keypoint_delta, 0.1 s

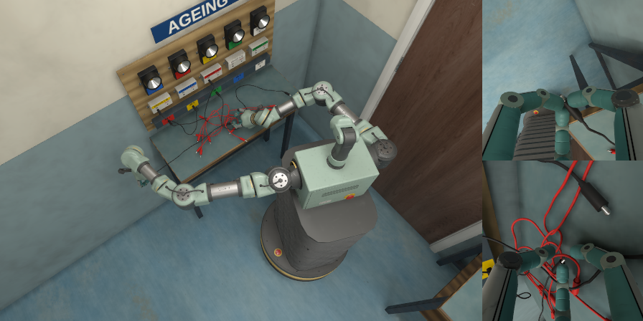R -71 1471 984, -61 67 43, 19 64 -74, 24, tips 0 -20 146, 17 10 147, -17 10 147. L -482 1425 625, 0 100 0, -57 0 82, 5, tips 0 15 131, 5 -4 131, -8 -5 132. Base. Camera 2298, -3 89 45, 100 3 0

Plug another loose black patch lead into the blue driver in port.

R497504502501503497499497504t500500500i500500499m500500499 L500500500503500496498500504t500482484i498514493m509515487 B500500500
